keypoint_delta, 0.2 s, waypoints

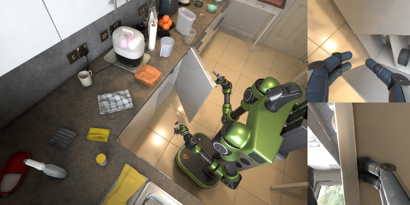R 599 1039 944, -100 -5 -1, -5 100 1, 68, tips 0 -93 135, 12 -9 133, -12 -8 133. L 310 1252 558, -28 74 61, -15 -66 74, 25, tips 0 22 146, 12 -21 147, -12 -21 146. Base. Camera 1903, 7 84 54, 100 -9 0

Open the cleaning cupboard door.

R425499479500505518501497519t500500500i500500501m500501499 L499500500500497503502503496t500499500i500499500m500499500 B500500500
